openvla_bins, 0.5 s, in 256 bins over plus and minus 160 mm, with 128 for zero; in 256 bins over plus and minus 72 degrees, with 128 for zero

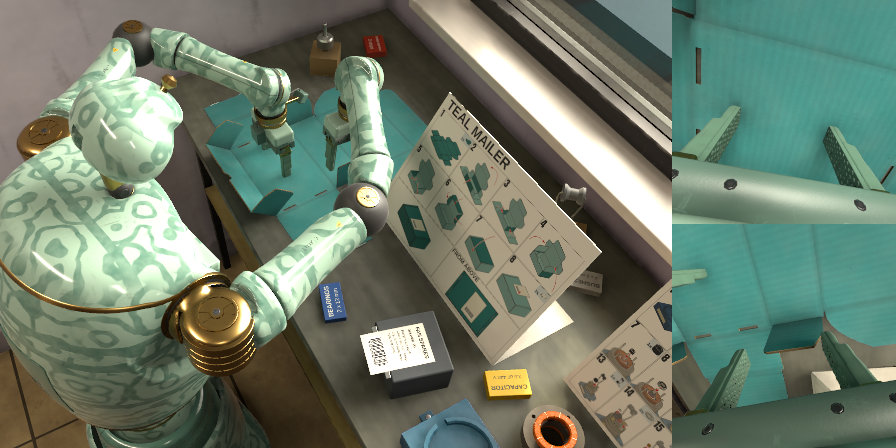R 24 -140 1400, -10 65 75, 85 -35 41, 74. L -136 -150 1495, 1 60 80, 52 68 -51, 87. Base. Camera 1116, 0 -60 -80

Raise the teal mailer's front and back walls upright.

112 134 119 128 127 129 182 128 128 128 128 128 128 209 128 128 128
